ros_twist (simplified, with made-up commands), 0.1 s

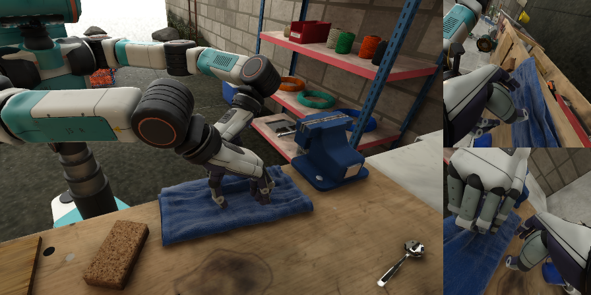R 783 -40 235, 17 -5 -98, 59 80 6, 50, tips 15 15 122, 21 80 123, 4 80 122, -13 81 119, -27 82 106. L 703 26 221, 28 -23 -93, 47 88 -7, 50, tips 15 -15 122, 21 -80 123, 4 -80 123, -12 -80 119, -28 -82 106. Camera 914 -317 566, -44 69 -58, 84 55 2

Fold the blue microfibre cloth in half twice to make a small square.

right_twist: {linear: {x: 0.005, y: 0.020, z: -0.064}, angular: {x: 0.00, y: 0.00, z: -0.03}}
right_gripper: {position: 0.050}
right_thumb: {thumb_x: 0.000, thumb_y: 0.000, thumb_z: 0.000}
right_index: {index_x: 0.000, index_y: 0.000, index_z: 0.000}
right_middle: {middle_x: 0.000, middle_y: 0.000, middle_z: 0.000}
right_ring: {ring_x: 0.000, ring_y: 0.000, ring_z: 0.000}
right_little: {little_x: 0.000, little_y: 0.000, little_z: 0.000}
left_twist: {linear: {x: 0.000, y: 0.003, z: -0.050}, angular: {x: 0.00, y: 0.00, z: -0.04}}
left_gripper: {position: 0.050}
left_thumb: {thumb_x: 0.000, thumb_y: 0.000, thumb_z: 0.000}
left_index: {index_x: 0.000, index_y: 0.000, index_z: 0.000}
left_middle: {middle_x: 0.000, middle_y: 0.000, middle_z: 0.000}
left_ring: {ring_x: 0.000, ring_y: 0.000, ring_z: 0.000}
left_little: {little_x: 0.000, little_y: 0.000, little_z: 0.000}
